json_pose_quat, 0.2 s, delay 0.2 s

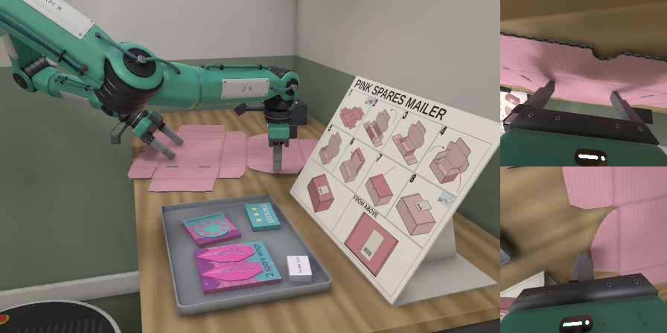R 716 -117 35, 2 8 -100, 26 96 8, 0. L 490 141 18, 72 -22 -66, 30 95 0, 110. Base. Camera 387 -1108 436, 24 90 -36, 97 -25 0
{"right": {"position": [0.716, -0.117, 0.035], "rotation": [0.006, 0.132, 0.990, 0.041], "gripper": 0.000}, "left": {"position": [0.490, 0.141, 0.018], "rotation": [0.409, 0.137, 0.900, -0.062], "gripper": 0.110}, "base": [0.000, 0.000, 0.000]}

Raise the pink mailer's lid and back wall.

{"right": {"position": [0.717, -0.115, 0.009], "rotation": [0.000, 0.132, 0.991, -0.001]}, "left": {"position": [0.488, 0.143, 0.005], "rotation": [0.396, 0.138, 0.906, -0.059]}}
